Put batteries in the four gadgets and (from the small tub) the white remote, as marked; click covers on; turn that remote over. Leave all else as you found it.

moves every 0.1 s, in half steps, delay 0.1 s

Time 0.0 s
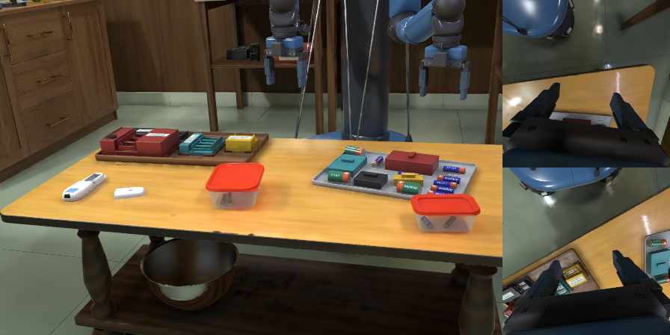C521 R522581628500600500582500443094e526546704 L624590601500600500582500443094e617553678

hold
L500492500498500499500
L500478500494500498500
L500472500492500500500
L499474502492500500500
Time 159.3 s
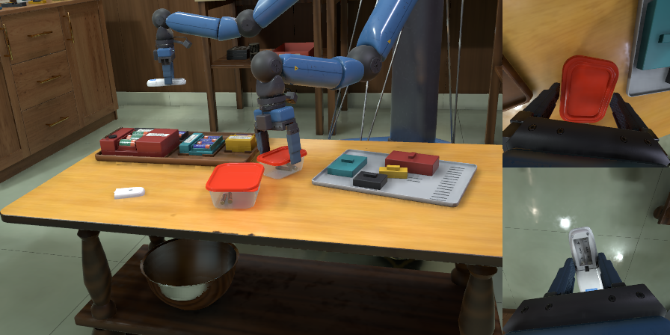C521 R417601759500600500498500400044e496550748 L513614562509599489568485428094e573566613

L500472500
L500468500
L500476500
L500486500
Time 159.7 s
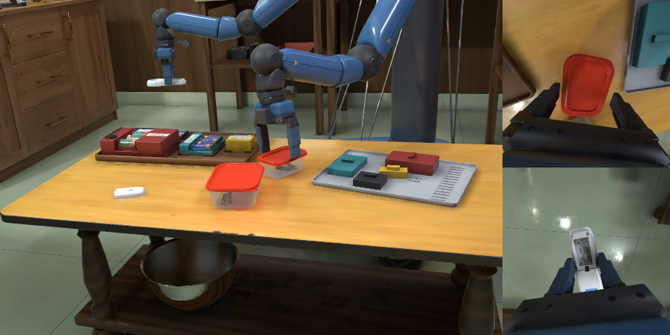C521 R417601759500600500498500400044e496550748 L513609562509599488568485428094e572566612

hold
hold
hold
R500494500 L502496501
R500482500e500482500 L500482500e500482500
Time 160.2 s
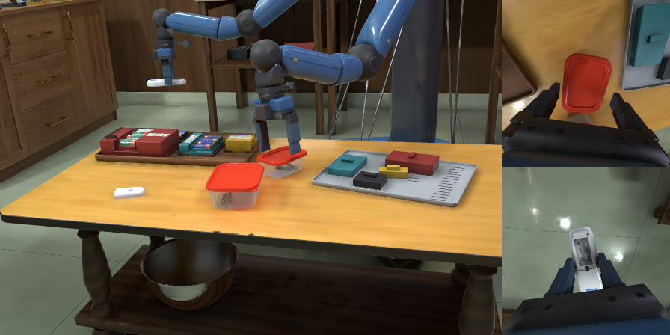C521 R417601759500600500498500400044e496550748 L513607562509599488568485428094e572566612

R500468500e500466500 L500468500e500466500
R500462500e500462500 L500464500e500462500
R502472501e500472500 L502474501e502472501
R500486500 L500488500
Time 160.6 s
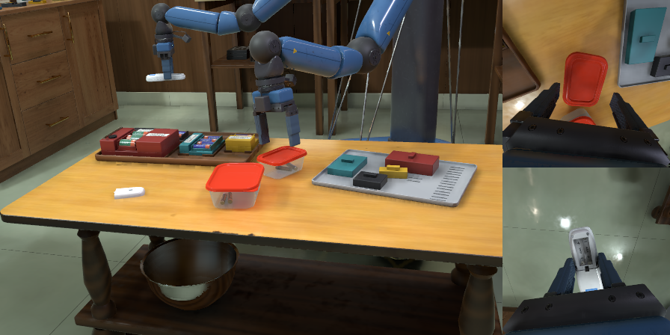C521 R417594759500600500498500400044e496543748 L513601562509599488568485428094e572558612

R500498500
L500498500
hold
hold
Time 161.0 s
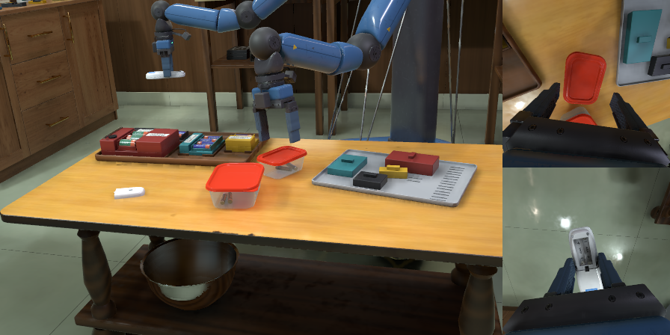C521 R417594759500600500498500400044e496542748 L513600562509599488568485428094e572558612

hold
B501497505
B503493513
L500500500 B505488523
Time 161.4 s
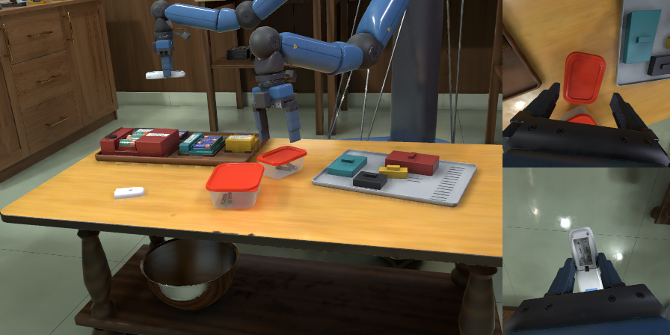C521 R416593757500600500499500400044e494542747 L514600561509599489569485429094e573558613

B508483532
R500500500 B510479540
B512475548
B514472555
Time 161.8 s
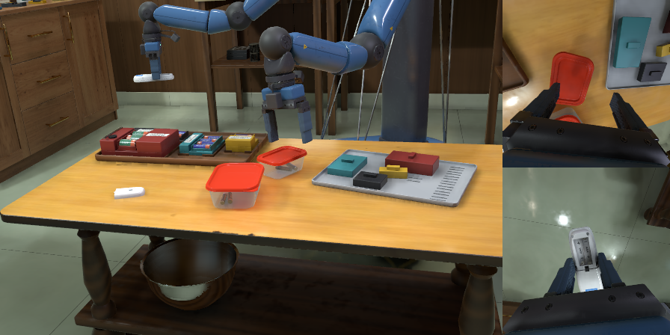C521 R404594741500600500509500400044e482543739 L522600557510599490576485437094e576558614

B516469562
B517466568
B518464573
B519462576
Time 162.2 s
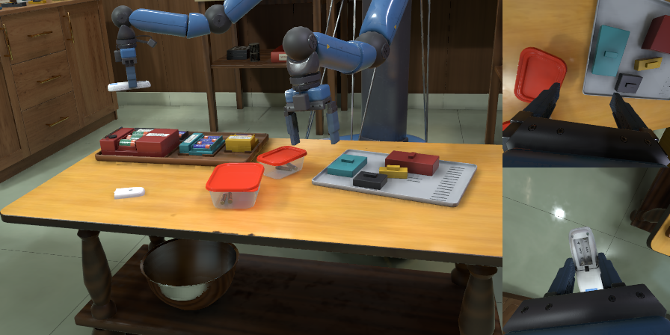C521 R387594709500600500529500404044e463542720 L538600551512599492587485453094e580558618

B520461578
B521460580
B521460580
B520460580
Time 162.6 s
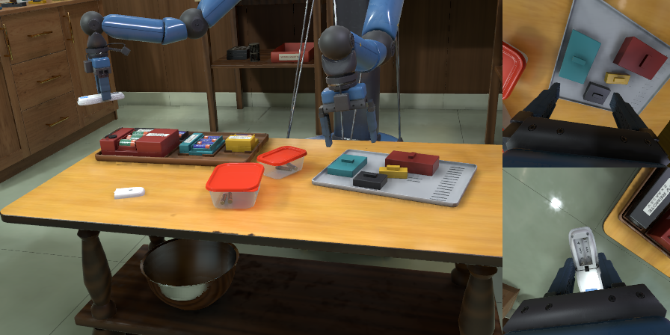C521 R375594665500600500551500414044e446542694 L560600548514599495596485475094e584558623

B520461578
B519463574
B518465570
B516467565
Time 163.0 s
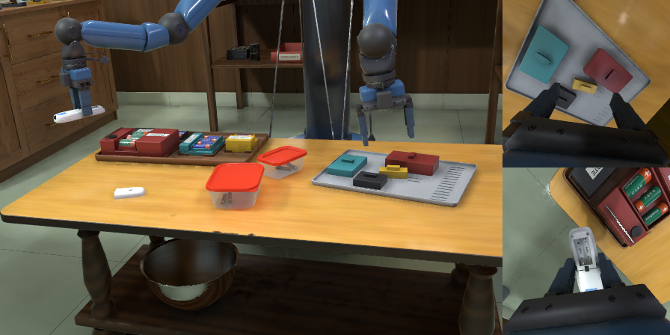C521 R374594621500600500569500428044e436542666 L580600550515599498599485498094e587558629

B514470559
B513474552
B511478545
B509481537
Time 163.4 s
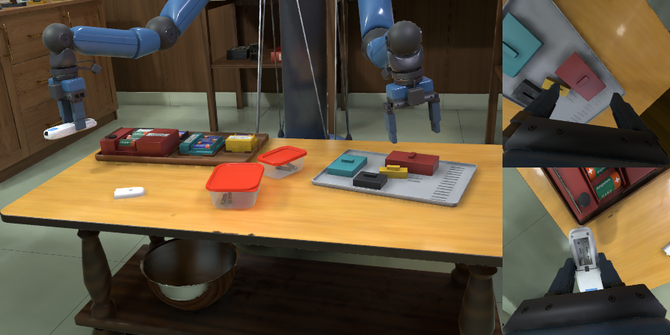C521 R379594589500600500581500441044e433542645 L595600555515599501598485515094e588558633

B506486528
B504490519
B502495509
hold
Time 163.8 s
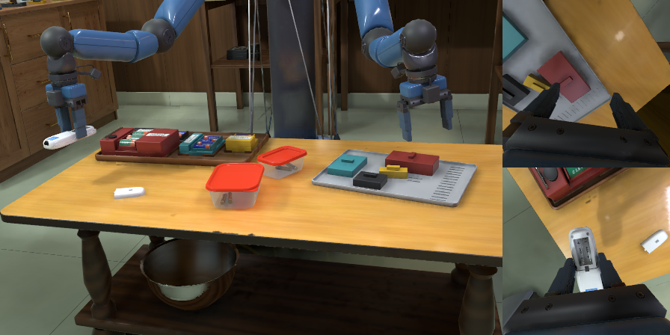C521 R384594575500600500585500448044e433542637 L602600558515599502596485523094e588558635

hold
hold
hold
hold
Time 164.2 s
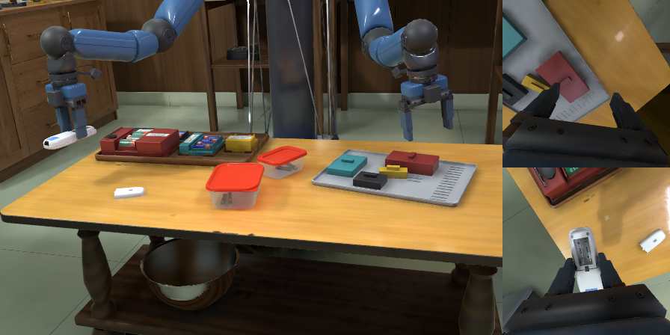C521 R384594575500600500585500448044e433543638 L602600558515599502596485523094e588558635

R529502508500486500500
R562504515500470500500
R592506520500456500500
R611508525500446500500
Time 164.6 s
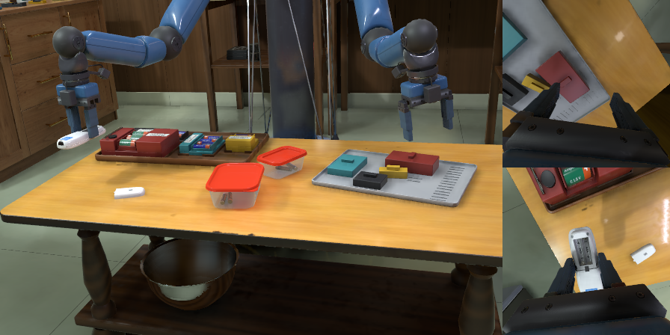C521 R396594577500600500594500466044e441552642 L602600558515599502596485523094e588558635

R621510528497442503500
R623510529492442506500
R623510529490442506500
R623510527490440506500
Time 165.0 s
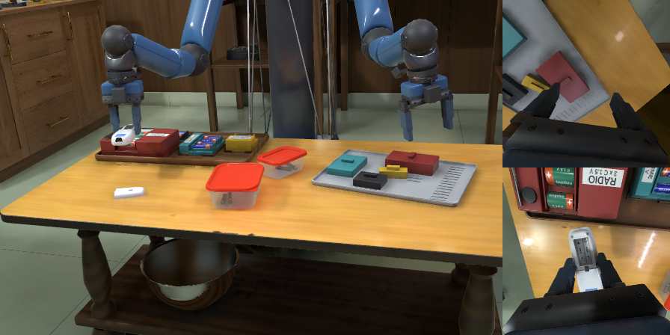C521 R426597584496600493599505515044e457566654 L602600558515599502596485523094e588558635

R623512527492440506500
R623512527494442507500
R623510527495442505500
R621510526497440503500
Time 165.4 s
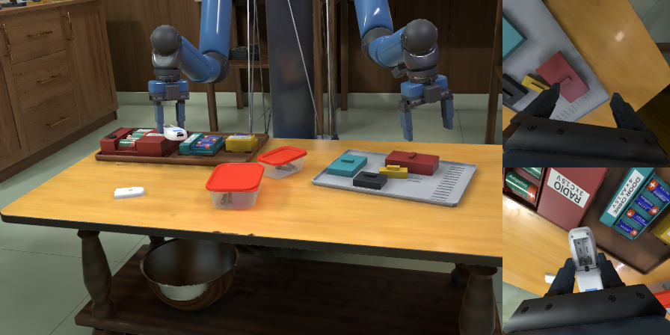C521 R449599589496599487585511551044e470574668 L602600558515599502596485523094e588558635

R621510528499440502500
R623510527501442502500
R623510527501442502500
R623508527501440502500
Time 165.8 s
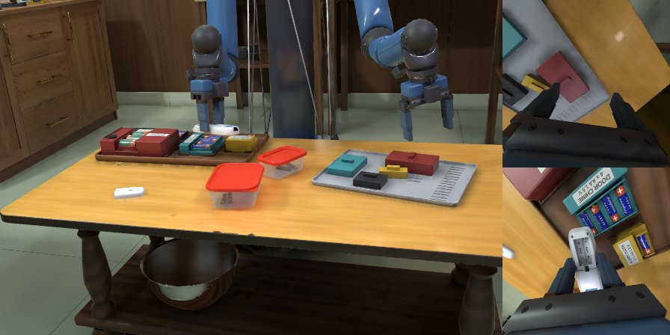C521 R479601596500599486550512586044e477576676 L602600558515599502596485523094e588558635

R623508527501440502500
R623510527504442501500
R624514525506442502500
R624520525507442504500
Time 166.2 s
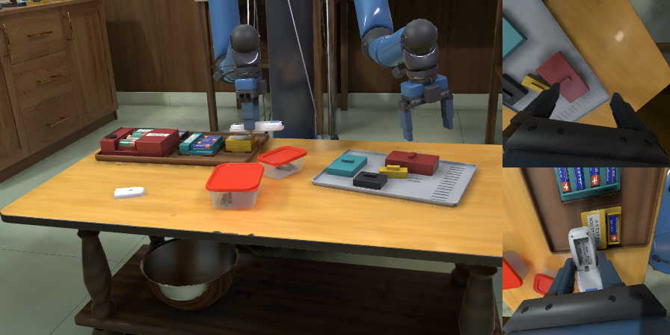C521 R503604601502599489513511599044e481576679 L602600558515599502596485523094e588558635

R618528525511444505500
R606540522515448506500
R567556514514468504500
R524566504508488502500
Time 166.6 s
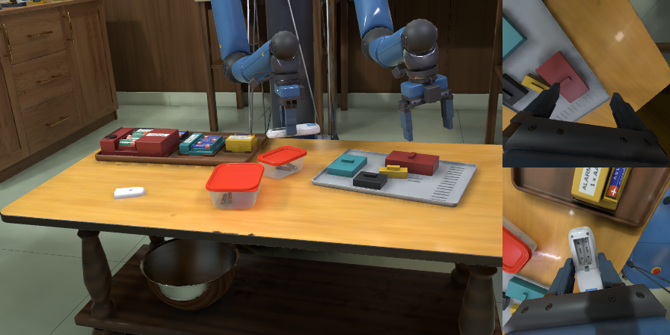C521 R524612606500600499478501598044e487575675 L602600558515599502596485523094e588558635

R504554499
R501532498500500500514
R501514498
hold
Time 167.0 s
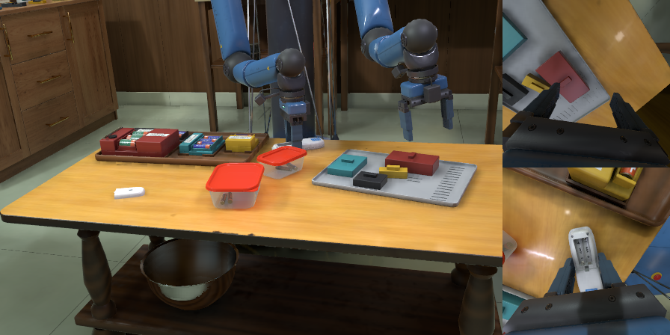C521 R524621606500600500477500597051e487575675 L602600558515599502596485523094e588558635

hold
hold
hold
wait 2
R500476500 L474500505491488512492
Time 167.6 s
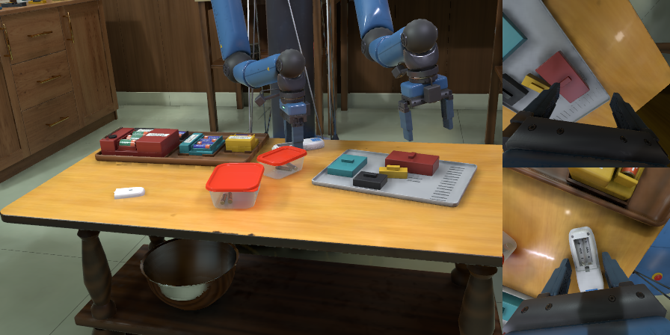C521 R524621606500600500477500597058e487575675 L602600558515599502596485523094e588558635

R499450496500498500536 L445502512483474524500
R498434475496490499500 L421502518476460537500
R495434447493478496500 L404502520471452548500
R492450419496466499500 L399502523475446553500
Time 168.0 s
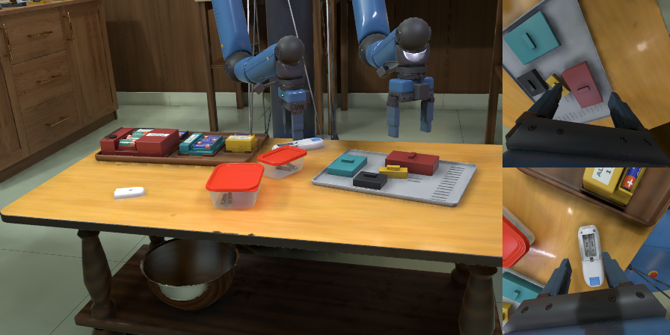C521 R524608600502600497469503595066e489574670 L586601561490598485586516548086e587566646

R491466400501458502500 L399500523483444557500
R491480392505456503500 L403498522492444562500
R490486396503458503500 L406496520497442565500
R491492417501466502500 L408496521503442565497
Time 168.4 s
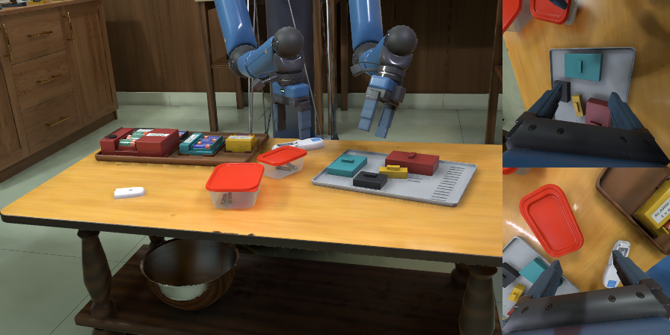C521 R521603577500600500440500580094e494564650 L564600566459585467543550575086e586573662

R495496443500476500500 L411496522509444567500
R497498472498488499500 L416494521515446568497
L418494520519446569500
L420494520523448568500
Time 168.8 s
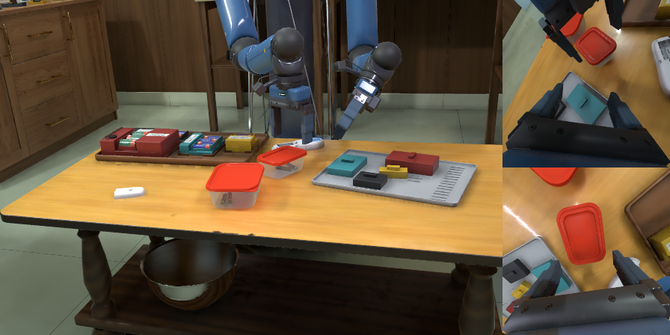C521 R520602570500600500432500573094e495560643 L546599571438563453482547586083e584577677

R502500501 L422496521527450569500
R502500501500500500500 L426500520530450568500
R500500500 L433512517529454563500
L458540511518470542500
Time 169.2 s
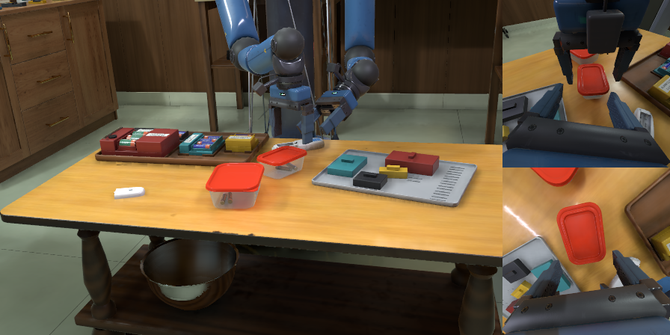C521 R521603570500600500432500573094e495560643 L528601576432539438434504575083e584578689

L482564506507488519500
L496566501
L500552500
L502528501
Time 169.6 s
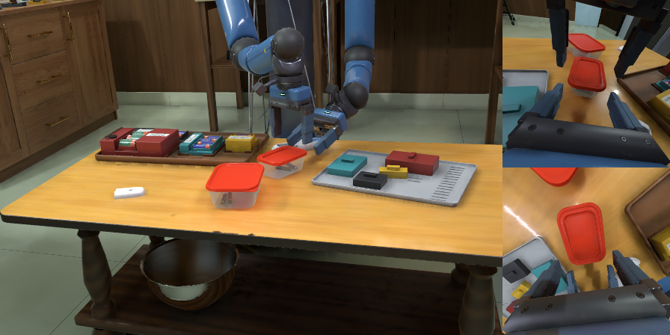C521 R521603570500600500432500573094e495560643 L527613576432538437432499573083e584578690

hold
hold
hold
hold
R499522502500498500500 L488504491500498500500
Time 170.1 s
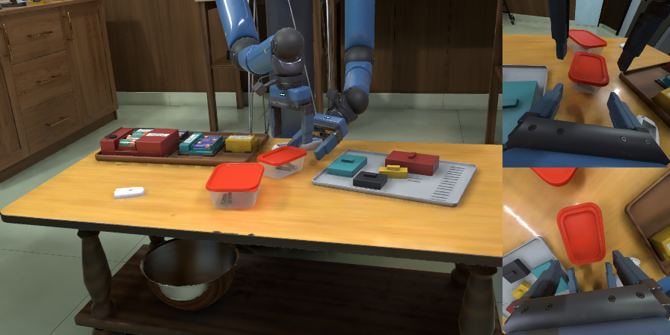C521 R521603570500600500432500573094e495560643 L527614576432538437432500573083e584578690

R497542503500496500500 L476510481
R497542503500496500500 L471514476500498500500
R498532499 L471516478498498499500
R500518500 L475512479498498499500
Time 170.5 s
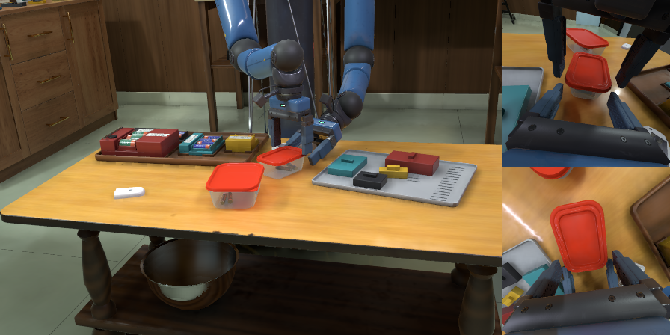C521 R520612570500600500430500571094e494561645 L521617571433537436431500572083e583578684

R500504500 L478510482500498500500
L487506488
hold
hold
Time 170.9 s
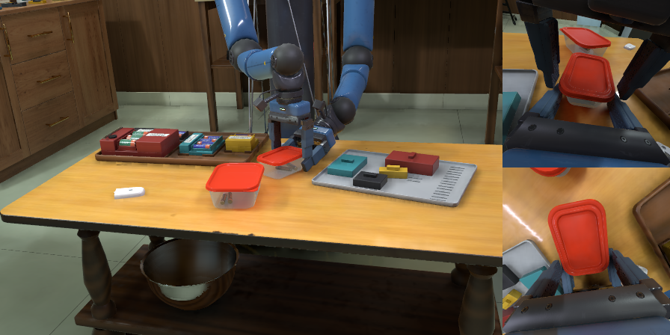C521 R520612570500600500430500571094e494561645 L518618569434537435430500571083e581577681

R500500500500500500460 L502498501500500500460
R500500500500500500460 L500498500500500500460
R500498500500500500460 L500500500500500500460
hold
R500500500500500500460
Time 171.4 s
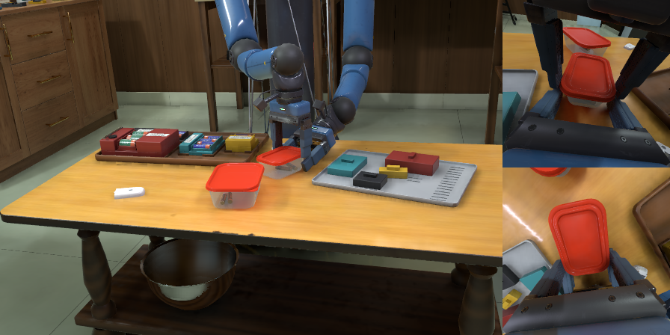C521 R520612570500600500430500571084e494561645 L519618569434537435430500571069e581577681

R500500500500500500490 L499498502500500500460
R500500500500500500490 L499498502500500500490
R500500500500500500490 L500498500500500500490
L500498500500500500490
L500498500500500500490
hold
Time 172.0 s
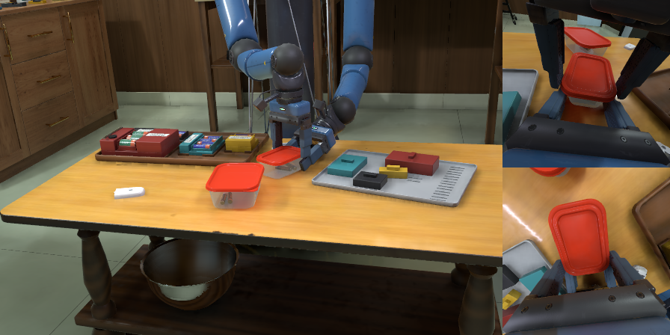C521 R520612570500600500430500571084e494561645 L519618569434538435430500571067e581577681

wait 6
R502492501
R502484501 L500500500
R502478501 L499504502
R502474501 L499510502
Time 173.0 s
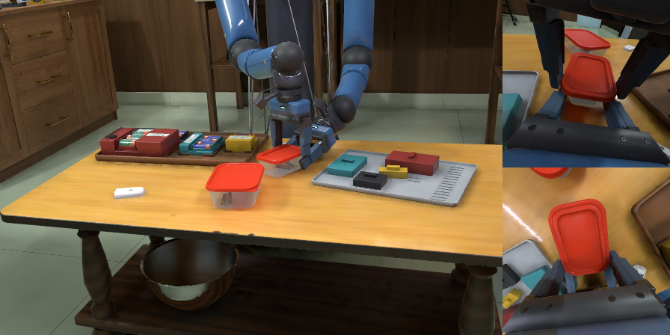C521 R520609570500600500430500571084e494561645 L519618569434537435430500571067e581577681

R500478500
R500484500
R500490500
hold
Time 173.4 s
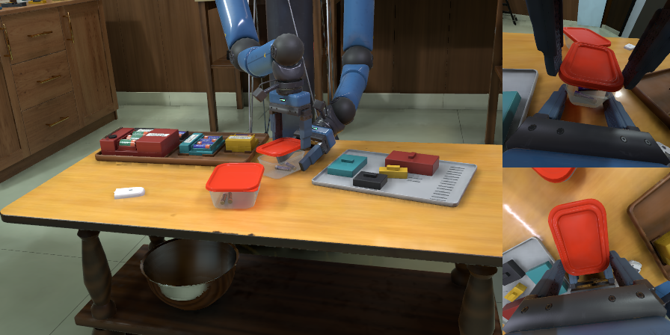C521 R520606570500600500430500571084e494561644 L519618569434537435430500571067e581577681

hold
R470496496 L500502500500500500515
R438492494
R409488490500502500500
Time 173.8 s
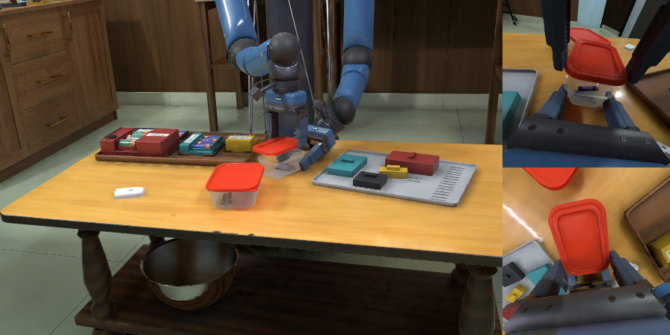C521 R514605569500600500430500571084e492562644 L519618569434537435430500571067e581577681

R392486488 L503500503
R381488489 L520488520
R377490488500502500500 L538474537
R379488488 L546456545
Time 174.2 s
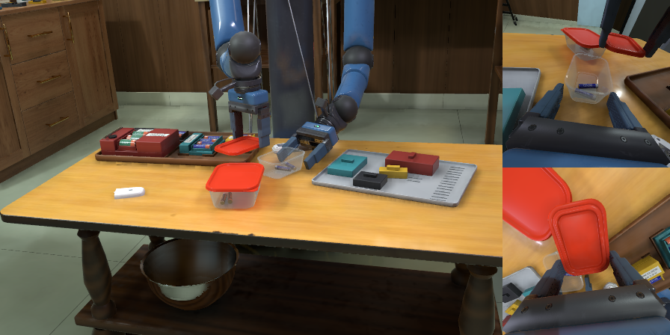C521 R489602567501600500431500572084e481563644 L523616573434537435430500571082e583578686

R381490487 L545442549501504498482
R395510489 L549454573505524491500
R417532492 L552478599508544484500
R453552496 L556504614510554484500
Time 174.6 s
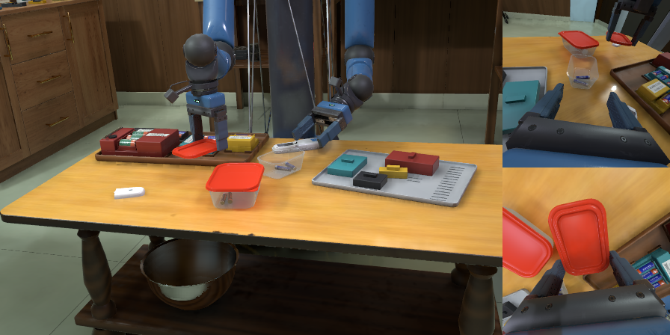C521 R464606564501600500431500573084e472561642 L535607592425546452447502585073e586578699

R484562498 L558518617510558486500
R500562500 L547520597507550489500
R502556501 L533518569506536493500
R502544501 L517512538503520497500
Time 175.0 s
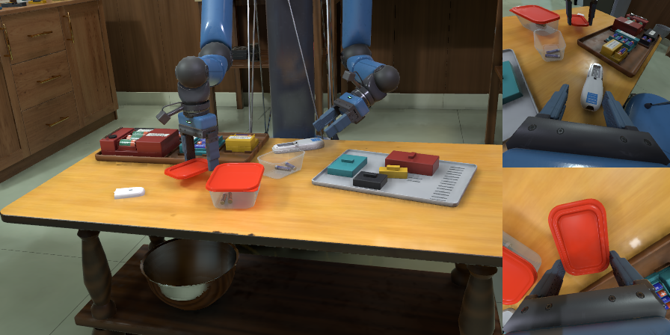C521 R464618564500600500431500573084e472562644 L544611609418552477474501597064e584577702

R502530501500502500510 L505504512
R502514501
hold
hold
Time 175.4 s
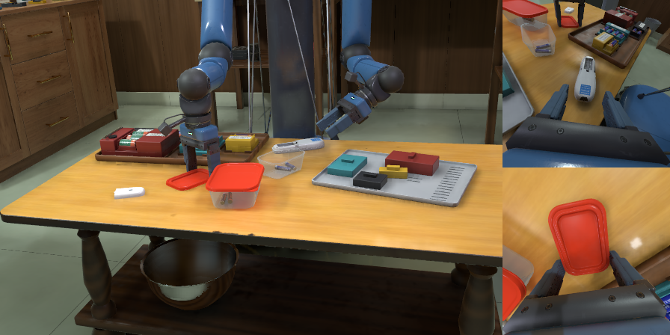C521 R464622564500600501432500573094e472562644 L545611611417553480477501597064e583577702

hold
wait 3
R500474500 L485510496
R500450500 L469520492
R501436498 L463522490
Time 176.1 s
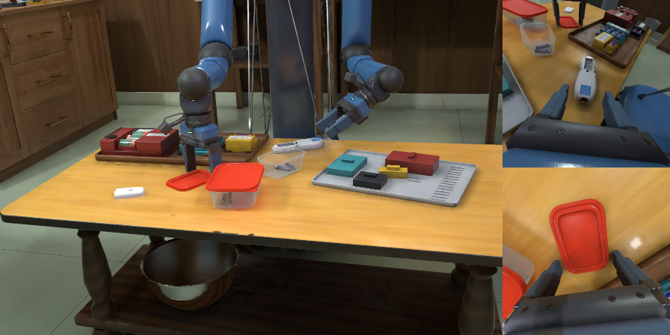C521 R464616564500600500432500573094e472562644 L542614610417553481477500597064e584577701

R504432501500502500460 L467520491
R520430501500516500460 L473518493
R543436501502536501460 L479514494500500500460
R576462502504562499500 L488508499500500500460
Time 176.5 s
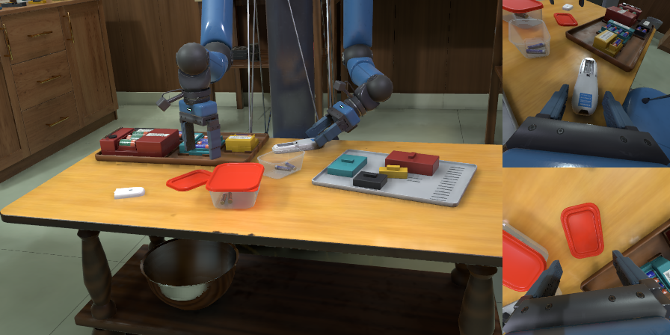C521 R469602565500600500442500582081e474561642 L535618608417553481477500597064e585578699

R603490503505582497460 L496502499500500500460
R613506503505590497460
R613514503504592499461 L500500500500500500460
R612522505506592500500 L499500502500500500490
